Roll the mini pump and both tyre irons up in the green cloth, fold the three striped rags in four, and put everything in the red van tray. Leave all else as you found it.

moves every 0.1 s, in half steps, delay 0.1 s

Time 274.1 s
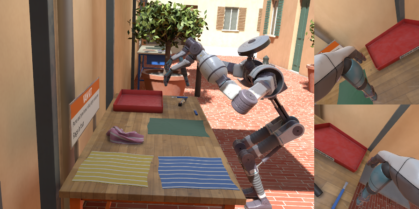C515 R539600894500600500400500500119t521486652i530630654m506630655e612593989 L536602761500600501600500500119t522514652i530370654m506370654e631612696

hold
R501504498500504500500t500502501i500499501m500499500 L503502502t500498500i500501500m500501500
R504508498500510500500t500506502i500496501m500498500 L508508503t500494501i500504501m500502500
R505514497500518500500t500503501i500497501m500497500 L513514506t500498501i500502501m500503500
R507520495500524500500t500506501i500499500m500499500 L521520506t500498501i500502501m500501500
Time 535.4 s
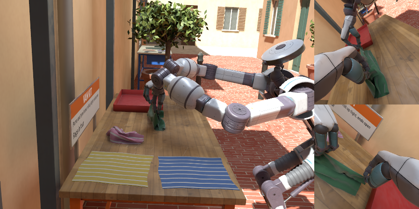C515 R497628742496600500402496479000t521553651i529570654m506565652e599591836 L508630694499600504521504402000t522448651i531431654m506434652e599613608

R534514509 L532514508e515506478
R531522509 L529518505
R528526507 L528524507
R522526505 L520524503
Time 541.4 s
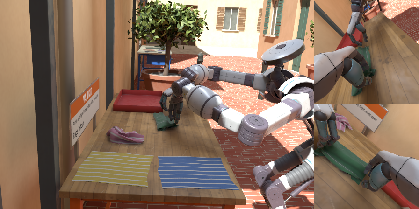C515 R524640749497600500403497476025t521535653i530581654m506581654e611596854 L532639692499600502533502406033t521469653i530416655m506416655e614618589

R496476499500492497500t500499500i500501500m500501500 L497472495500470500500t500501500i500499500m500499500
R493474499501492498500t500496500i500503500m500504500 L495474496498470499500t500504500i500496500m500496500
R490476500501492498500t500499500i500501500m500501500 L495476496497470500500t500501500i500499500m500499500
R488476499500492497500t500496500i500504500m500504500 L494478495499470502500t500504500i500496500m500496500
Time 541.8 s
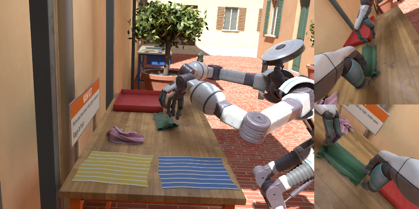C515 R523634748498600500404498471032t521532653i530584654m505585654e611594853 L531633690500600501554501416038t521471653i530413655m506412655e615614587

R488476499500492497500t501499500i500501500m500501500e497484495 L494482495500472500500t500501500i500499500m500499500
R490482497500494500500t501496500i500504500m500504500 L494488495498476499500t500504500i500496500m500496500
R493488499500496500500t500493500i500506500m500506500 L495494496497484500500t500507500i500494500m500494500
R497496500t500490500i500509500m500509500 L498498499500492500500t500510500i500491500m500491500
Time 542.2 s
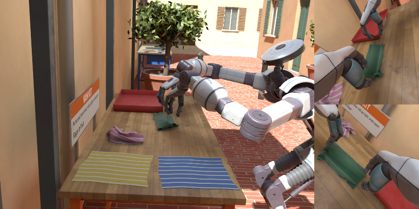C515 R521630748499600500406500466039t522529653i530588654m505588654e610592851 L530630689500600500570500428045t521474653i530409655m506409655e615612587

R497498500t500489500i500510500m500510500 Lt500511500i500490500m500490500
Rt500489500i500511500m500511500 Li500492500m500492500
hold
hold
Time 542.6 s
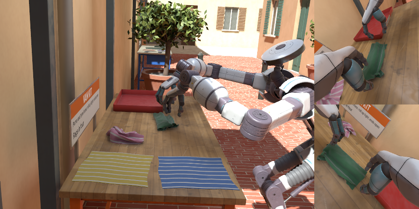C515 R520630748500600500406500465065t521515654i530601655m505601654e610592851 L530630689500600500571500430068t521486653i530398655m506398655e616612587

hold
R498502499i499500500m501500500 L498504503500494500500i500501500m500501500
R495506496t500502500i500498500m500498500 L493506505500488500500t501499500i500502500m500502500e496490502
R492510491i500498500m500498500 L488508509499482502500e493492505
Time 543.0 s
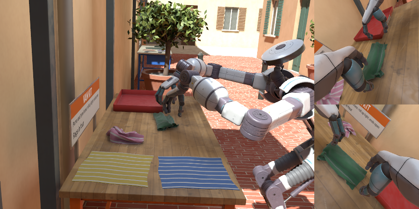C515 R520630748500600500406500465069t521513653i530603654m506603654e609592851 L529630690500600500573500432069t521487653i530397655m506397655e615611587

R489512491500498500500 L486510512499476502500t500498500
R487512490t500501500i500499500 L486512514500472500500t500498500i500501500
R487514490t500506500i500496500m500498500 L486512512500472500500t500494500i500504500m500502500
R489514489t500502500i500497500m500497500 L486512512500472500500t500498500i500503500m500503500
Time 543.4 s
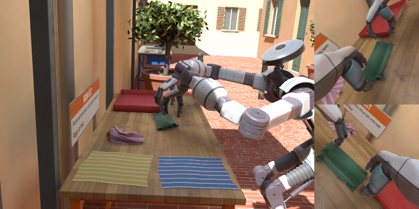C515 R518632746500600500407500464065t521515654i530601655m506601654e607594849 L526633692500600500585500447065t521485653i530399655m506399655e613611590

R489512489500498500500t500504500i500497500 L486512512499472502500t500496500i500503500
R489512489t501511498i500492499m500495499 L486512514499474502500t500489499i500507499m500505499
R489512491t500502500i500497500m500497500 L486512514499474502500t500498500i500503500m500503500
R488512493t500501500i500498500 L486512512500472500500t500499500i500502500m500502500e485498519
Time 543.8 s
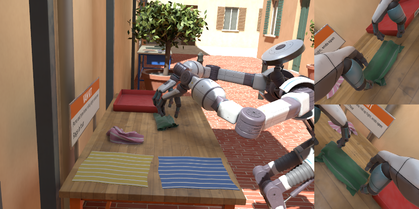C515 R515635743500600500407500463051t522524653i530594654m506597654e605595846 L523636695500600500594500465051t522476653i530406654m506403654e609612594

R487512490500498500500 L486512512502472501500t500502500m500501500e484496520
R489512489 L487512513499472502500t500499500i500501500
R489514489t500504500i500497500m500498500 L487514513499474502500t500495500i500504500m500502500
R489510494t499500500i500499500m500497500 L489508511500480500500t499500500i500501500m500502500
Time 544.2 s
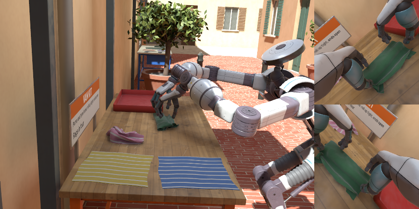C515 R513638741500600501407500463052t522523653i530594654m506596654e604596843 L520638697500600500599500486051t522477653i530406655m506405654e605612599

R492506497t500503500i500498500m500499500 L492508507500486500500t500501500
R498502496499498502500t500498500i500501500m500499500 L498504503499492502500
hold
Rt500498500 L500500500
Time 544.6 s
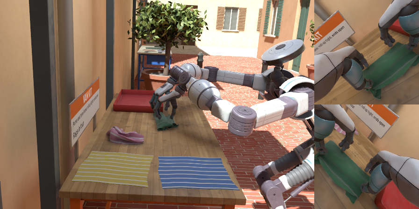C515 R511639740500600500408500462049t521524653i530592654m506594654e603597843 L519640699500600500600500495050t521477653i530407655m506406654e604612601

hold
L500500500500502500500
R502500501t500501500 L503500500500506500500
R506500502502502501500i500499500m500499500 L504498498500512500500
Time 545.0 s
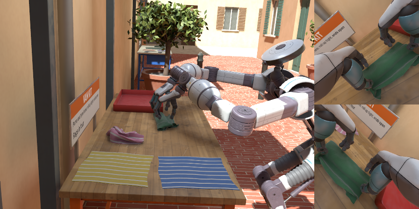C515 R511639740500600500408500462050t521523653i530593654m506593654e603597843 L519640699499600500600501494050t521477653i530407655m506406654e604612601

R510500503500504503500t500503500 L508498496500520500500
R515498504t500506500i500497500m500498500e509494512 L511498496500526500500
R515498504499504502500t500501500i500501500m500500501e509494512 L511498496500530500500
R516500502499504502500t500503500i500498500m500498500e509498512 L511496496502530501500
